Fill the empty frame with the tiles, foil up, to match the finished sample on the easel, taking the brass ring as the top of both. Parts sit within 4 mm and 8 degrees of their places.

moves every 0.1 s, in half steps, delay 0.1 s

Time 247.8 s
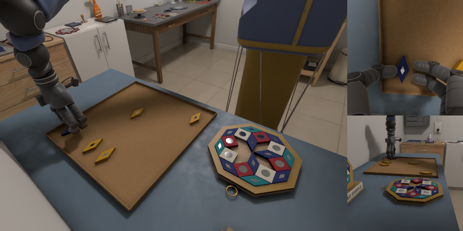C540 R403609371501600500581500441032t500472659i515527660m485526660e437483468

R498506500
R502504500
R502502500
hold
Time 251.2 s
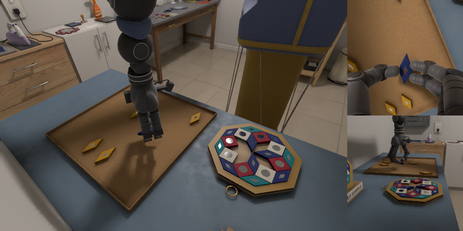C540 R479601354500600500529501404020t500477659i515519659m485520661e444479450

R615496477500528498500e530510437
R613498477500528498500e532512435
R614498475498526500500e534512436
R614500475498526500500e539512433
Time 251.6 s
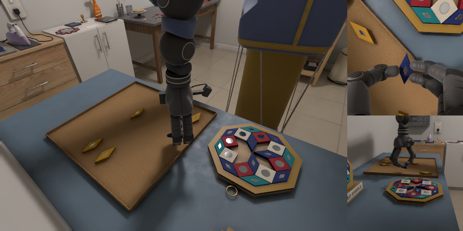C540 R502601349500600500509500400020t500477659i515519659m485520661e451478436

R616502475500526498500e541516431
R613502477500526498500e548516428
R605504479500524500500e544518436
R590508482498522500500e540520445
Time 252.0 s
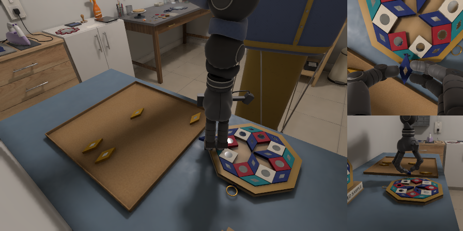C540 R526602344500600500490500401020t500477659i515519659m485520661e460479421

R571510484498518500500
R553510489500512500500
R534510495500506498500
R519510498
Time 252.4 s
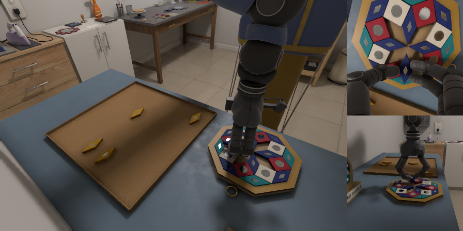C540 R541604341500600500477500403020t500477659i515519659m485520661e468482411

R508506500498502500500
hold
hold
R502498500
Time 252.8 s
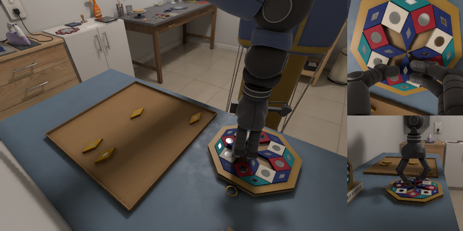C540 R544606340500600500475500403020t500477659i515519659m485520661e469484409

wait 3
R502498502
hold
R500500502
R502502500
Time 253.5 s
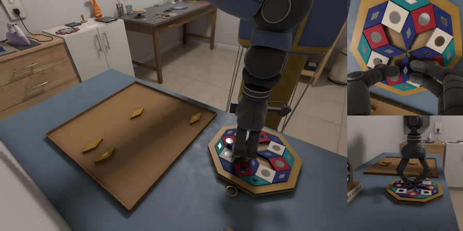C540 R543606340500600500475500403020t500477659i515519659m485520661e469484410

R502504500
hold
R502502500
R504504501
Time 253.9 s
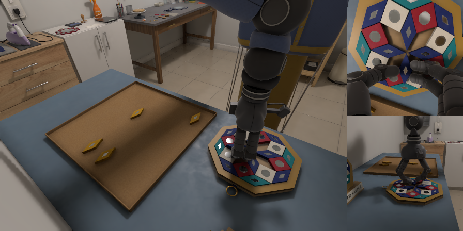C540 R543607340500600500475500403020t500477659i515519659m485520661e469485410

R504504501
R502502500
R500500502
R498500502
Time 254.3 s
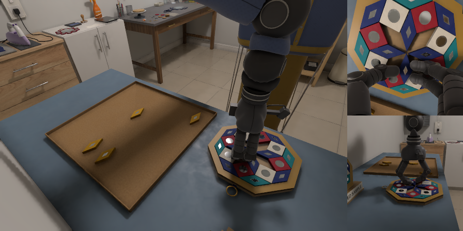C540 R543608340500600500475500403020t500477659i515519659m485520661e469486409

hold
R500498500
hold
hold
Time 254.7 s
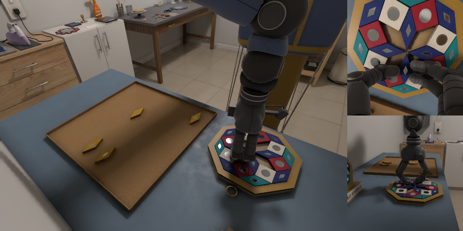C540 R543608340500600500475500403020t500477659i515519659m485520661e469486410

Rt500504498i500498499m500495498
Rt500501499i500499499m500498499
Rt500499500i500501500m500501500
Rt500498500i500502500m500502500
Rt500496500i500504500m500504500
Rt500495500i500506501m500506500
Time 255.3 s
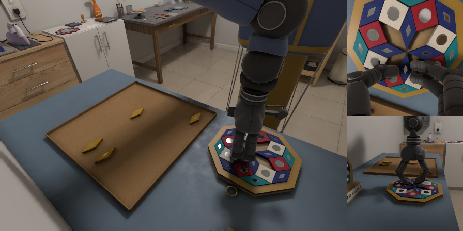C540 R543608340500600500475500403022t500476659i515520659m485521661e469486410

Rt500497500
hold
Ri500502500
hold
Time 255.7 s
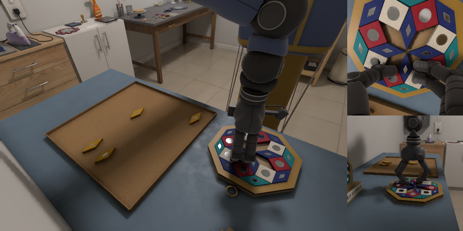C540 R543608340500600500475500403032t500472659i515526660m485527661e469486410

hold
R502492502
R502486502500498500500
R499478504500496500500
R496474509500492500500e498476508
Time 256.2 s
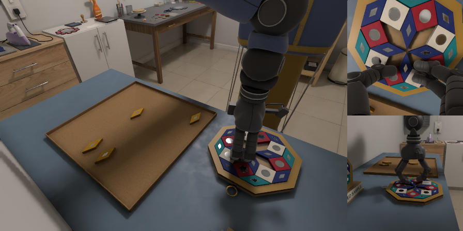C540 R542607340500600500476500403032t500472659i515526660m485527661e468485410

R490472518500486500500e497458514
R484476527500478500500e493444523
R478482536502472500500e486456530
R473486541502466500500
